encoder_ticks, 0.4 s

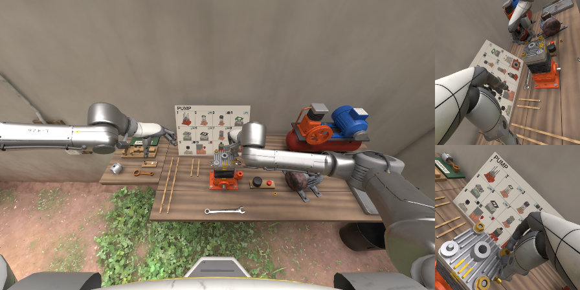R joints 49 42 -69 120 24 -78 72, 588 -70 219, 0 0 -100, 97 26 0, 3, tips 18 38 122, 19 65 123, 7 48 67, -11 47 60. L joints 69 80 -91 129 60 -30 26, 548 234 280, 0 0 -100, -62 79 0, 104, tips 9 10 133, 25 -111 135, 7 -113 136, -11 -113 132. Torso joints 845. Base. Head 0 49. Camera 134 1 781, 66 0 -75, 0 -100 0
2600,2524,1261,3410,2321,1165,2863,3,18,38,122,19,65,123,7,48,67,-11,47,60,2832,2960,1015,3518,2726,1706,2347,104,9,10,133,25,-111,135,7,-113,136,-11,-113,132,845,0,0,2048,2049,2602

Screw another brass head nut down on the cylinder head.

2587,2445,1276,3391,2261,968,3049,0,18,51,116,21,51,116,7,48,67,-11,47,60,2832,2960,1015,3518,2727,1706,2346,103,9,10,133,25,-112,135,7,-113,136,-11,-113,132,845,0,0,2048,2049,2602
